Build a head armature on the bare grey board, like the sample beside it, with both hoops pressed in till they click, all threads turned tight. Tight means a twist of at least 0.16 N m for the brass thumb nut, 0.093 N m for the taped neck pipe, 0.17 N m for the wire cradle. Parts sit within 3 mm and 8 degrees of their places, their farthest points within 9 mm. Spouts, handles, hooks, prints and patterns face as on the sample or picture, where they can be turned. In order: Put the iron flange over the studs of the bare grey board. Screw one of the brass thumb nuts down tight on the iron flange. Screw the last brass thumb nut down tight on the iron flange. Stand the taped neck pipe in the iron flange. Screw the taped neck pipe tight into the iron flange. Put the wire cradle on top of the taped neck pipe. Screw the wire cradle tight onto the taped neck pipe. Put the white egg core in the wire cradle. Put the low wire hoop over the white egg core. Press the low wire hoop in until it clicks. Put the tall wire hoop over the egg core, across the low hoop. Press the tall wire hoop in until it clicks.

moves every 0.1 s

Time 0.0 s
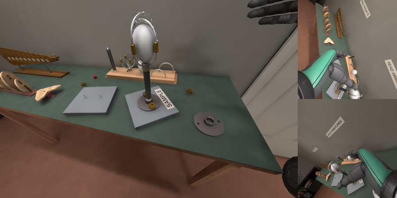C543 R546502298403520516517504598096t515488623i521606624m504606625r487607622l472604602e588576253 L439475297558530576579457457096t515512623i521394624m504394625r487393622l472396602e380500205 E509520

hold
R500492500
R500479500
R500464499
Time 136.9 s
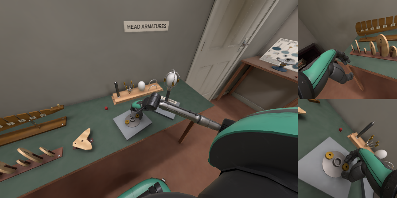C544 R489629342500600499433501574034t515523624i524571625m506571626r490541566l479539560e585586293 L345612214484592537592527473035t515478624i524428625m506428626r490460566l478461560e426538133 E473538

R506500491
R510500497
R511499505
R514500507
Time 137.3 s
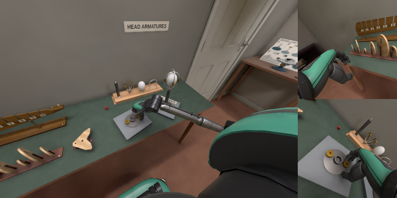C544 R492629341500600499436500577035t515523624i524574626m506572626r490541566l479539560e588585291 L345612214484592537592527473035t515478624i524428625m506428626r490460566l478461560e426538133 E473538

R515500504i499496500
R515500497
R511500496i499494500
R492501510i500493499
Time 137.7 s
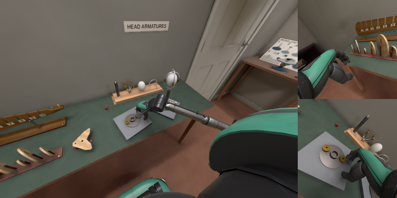C544 R498629341500600499436500577036t515523624i523575626m506571626r490541566l479539560e592582290 L345612214484592537592527473035t515478624i524428625m506428626r490460566l478461560e426538133 E473538

R472501524i500492499
R471499519
R485499503i500501500
R494499489i500503500
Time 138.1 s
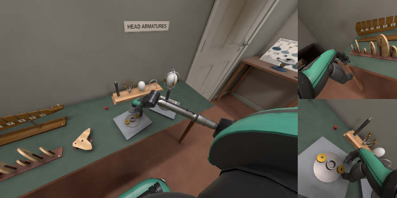C544 R490629347501600499436501577034t513521624i523568625m506571626r490541566l479539560e583586294 L345613214484592537592527473035t515478624i524428625m506428626r490460566l478461560e426538133 E473538

R493499485
R487500487t505502500
R485500491t506503500
R499500490t507505500
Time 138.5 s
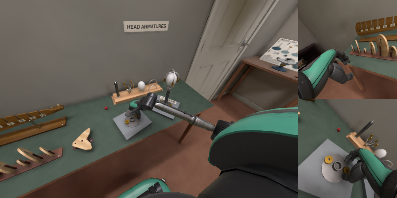C544 R485629343500600499436501577039t513517625i523571625m506571626r490541566l479539560e580588293 L345612214484592537592527473035t515478624i524428625m506428626r490460566l478461560e425538133 E473538

R518500489t505507499e522490494
R525500496t501503500e526487495
R520499504t499500500
R515500506t498499500
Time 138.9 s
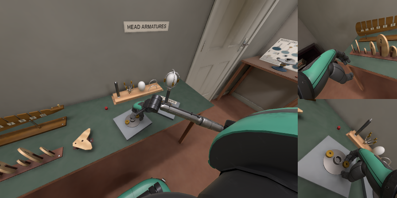C544 R491629341500600500436500577034t517524624i524573625m506572626r490541566l479539560e587585292 L345612214484592537592527473035t515478624i524428625m506428626r490460566l478461560e426538133 E473538

R515500504t498499500
R515501497i499495500
R511500496i500494500
R492500509i500493499
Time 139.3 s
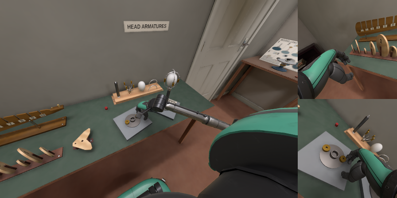C544 R498629341500600499436500577036t515522624i523575626m506571626r490541566l479539560e593582290 L345612214484592537592527473035t515478624i524428625m506428626r490460566l478461560e426538133 E473538

R472500524i500493499
R471499519
R484500503i500501500
R494500489i500503500
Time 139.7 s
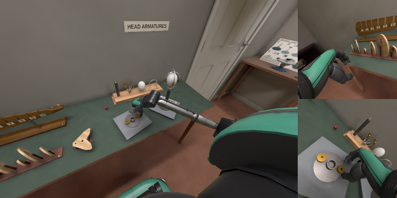C544 R490629347501600499436501577034t513521624i523568625m506571626r490541566l479539560e583586294 L345613214485592537592527473035t515478624i524428625m506428626r490460566l478461560e426538133 E473538

R493499485
R487500487t505502500
R485500491t506503500
R499500490t506505500
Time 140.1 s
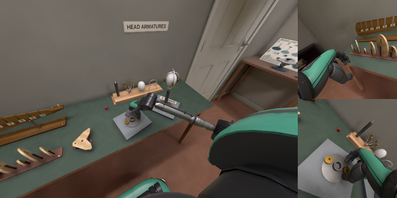C544 R485629343500600499436501577039t513517625i523571625m506571626r490541566l479539560e580588294 L345612214484592537592527473035t515478624i524428625m506428626r490460566l478461560e425538133 E473538

R518499489t505507499
R525500496t501503500
R519500504t499500500
R514500506t498499500
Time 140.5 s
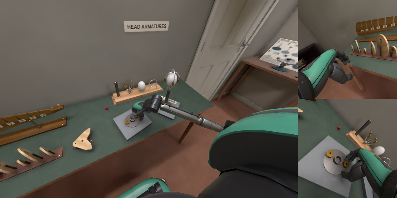C544 R492629341500600499436500577034t517524624i524574626m506572626r490541566l479539560e587585292 L344612214484592537592527473035t515478624i524428625m506428626r490460566l478461560e425538133 E473538

R515500504t498499500
R515500498i499495500
R512500496i500494500
R492501509i500493499
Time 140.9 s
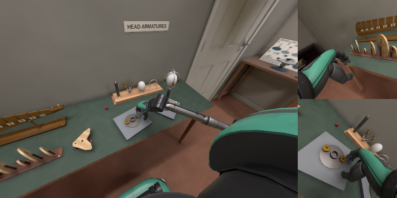C544 R498629341500600499436500577036t515523624i523575626m506571626r490541566l479539560e592582290 L345612214484592537592527473035t515478624i524428625m506428626r490460566l478461560e426538133 E473538

R472500524i500493499
R471499519i500496499
R485500503i500501500
R494500489
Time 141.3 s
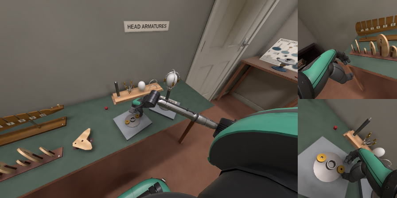C544 R490629347501600499436501577034t513521624i524568625m506571626r490541566l479539560e583586294 L345613214485592537592527473035t515478624i524428625m506428626r490460566l478461560e426538133 E473538

R493499485i500503501
R487500487t505501500
R485500490t506503500i500501500
R499500490t506505500
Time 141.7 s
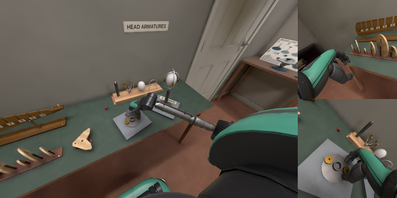C544 R485629343500600499436501577039t514518625i524571626m506571626r490541566l479539560e580588294 L345612214484592537592527473035t515478624i524428625m506428626r490460566l478461560e425538133 E473538

R518500489t504507500
R525500496t501503500e525487496
R519500504t499500500
R515500507
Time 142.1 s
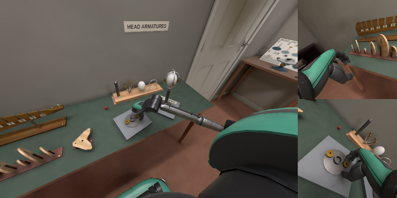C544 R492629341500600499436500577034t517524625i524574626m506572626r490541566l479539560e587585292 L345612214484592537592527473035t515478624i524428625m506428626r490460566l478461560e425538133 E473538

R515500504t498498500
R515500497i499495500
R511500496
R492500509i499492499
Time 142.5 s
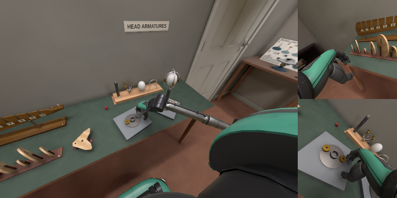C544 R497629341500600499436501577036t515522625i524576626m506571626r490541566l479539560e593581290 L345612214484592537592527473035t515478624i524428625m506428626r490460566l478461560e426538133 E473538

R472500524500500500500i500493499
R471499519
R485500503i501501500
R494500489i500503500
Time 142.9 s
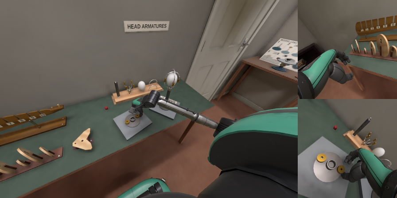C544 R490629347501600499436501577034t514521625i523568625m506571626r490541566l479539560e583586294 L345612214484592537592527473035t515478624i524428625m506428626r490460566l478461560e426538133 E473538

R492499485t502502500
R486500487t504502500
R484500492t506504500
R496500494
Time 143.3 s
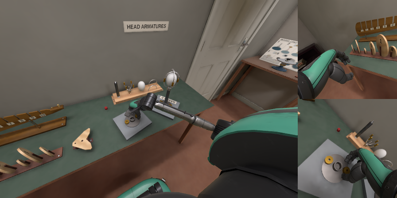C544 R485629343500600499436501577039t513517625i523571625m506571626r490541566l479539560e580588294 L345612214484592537592527473035t515478624i524428625m506428626r490460566l478461560e425538133 E473538

R510500495t505508499
R514500497t502506499
Rt500502499
Rt499499500
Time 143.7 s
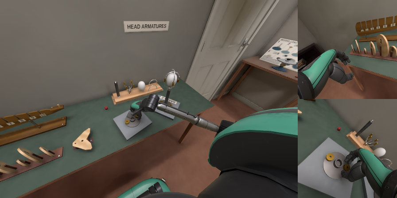C544 R488629341500600500436500577031t517525624i523571625m506571625r490541566l479539560e584587293 L345612214484592537592527473035t515478624i524428625m506428626r490460566l478461560e425538133 E473538

Rt498497500
hold
hold
hold
hold
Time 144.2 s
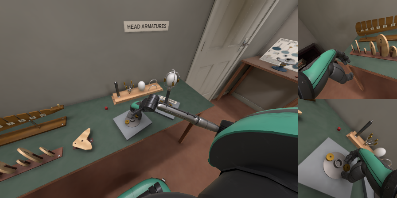C544 R488629341500600500436501577034t516522624i523571625m506571625r490541566l479539560e584587293 L345612214484592537592527473035t515478624i524428625m506428626r490460566l478461560e426538133 E473538

hold
hold
R504499496
R509499493500499500500
R512500498
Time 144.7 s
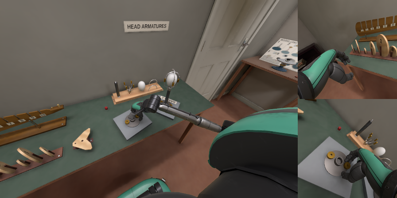C544 R491629340500600500436500576035t516522624i523572625m506573626r490541566l479539560e586586292 L345612214484592537592527473035t515478624i524428625m506428626r490460566l478461560e426538133 E473538

R512500506
R514500507m501498499
R516500505i500497500
R516500498i500495500
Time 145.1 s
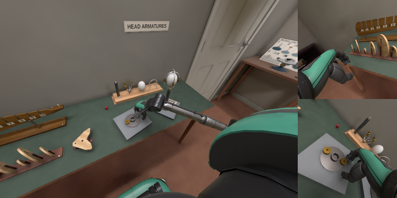C544 R495629342500600500435500576036t516522624i524576626m507571625r490541566l479539560e590583291 L345612214484592537592527473035t515478624i524428625m506428626r490460566l478461560e426538133 E473538

R512500496
R492501509i499492499
R471500523i499492499
R471499519
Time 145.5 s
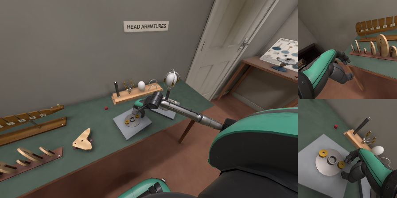C544 R491629347500600499436501576032t516522624i523569625m507571625r490541566l479539560e586585293 L345612214484592537592527473035t515478624i524428625m506428626r490460566l478461560e425538133 E473538

R485499503i500501500
R494500490
R492499485i501503500
R487500486t504502500
